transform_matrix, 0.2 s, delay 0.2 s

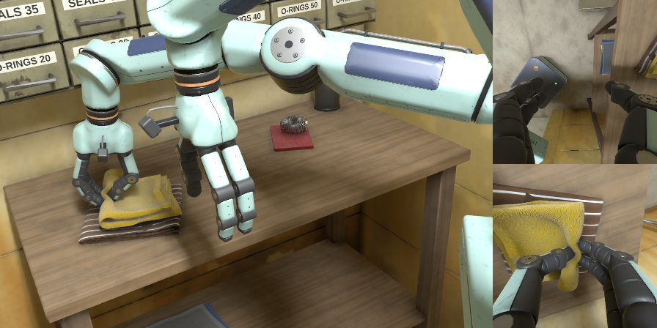R 861 -311 60, 19 -6 -98, 90 41 16, 3, tips 0 -11 174, 15 14 177, -15 14 177. L 543 -102 194, 0 0 -100, 72 -70 0, 109, tips 0 67 177, 15 -65 179, -15 -65 178. Camera 274 543 610, 28 -85 -46, -96 -27 -7
right matrix: -0.389 0.901 0.195 0.861 0.912 0.406 -0.058 -0.311 -0.131 0.155 -0.979 0.060; gripper: 0.003; thumb: 0.000 -0.011 0.174; index: 0.015 0.014 0.177; middle: -0.015 0.014 0.177
left matrix: 0.696 0.719 -0.003 0.543 0.719 -0.696 0.000 -0.102 -0.002 -0.003 -1.000 0.194; gripper: 0.109; thumb: 0.000 0.067 0.177; index: 0.015 -0.065 0.179; middle: -0.015 -0.065 0.178

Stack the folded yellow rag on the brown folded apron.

right matrix: -0.386 0.895 0.223 0.868 0.911 0.408 -0.060 -0.308 -0.145 0.180 -0.973 0.059; gripper: 0.000; thumb: 0.000 0.000 0.169; index: 0.015 0.004 0.173; middle: -0.015 0.004 0.173
left matrix: 0.695 0.719 -0.003 0.543 0.719 -0.695 0.000 -0.102 -0.002 -0.003 -1.000 0.194; gripper: 0.110
